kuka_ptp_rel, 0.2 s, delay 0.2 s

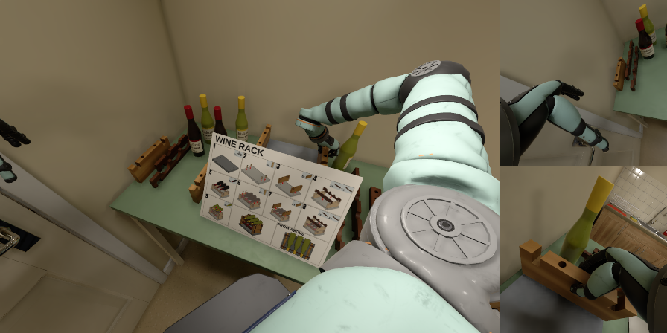R joints 85 84 -119 91 -130 95 -33, 373 -581 111, 20 -23 -95, -80 -60 -2, 17, tips 12 23 105, 20 52 105, 5 53 106. L joints 98 71 -68 115 108 -98 98, 477 176 378, 0 0 -100, -100 0 0, 81, tips 13 10 103, 18 -89 104, 3 -90 105. Torso joints 338. Base. Head -32 46. Camera 83 -44 607, 56 -36 -74, -52 -85 2

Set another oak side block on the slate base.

R: PTP_REL {A1 -0.68, A2 -0.47, A3 0.17, A4 -0.30, A5 0.14, A6 -0.53, A7 0.55}
R: GRIP(1.6)
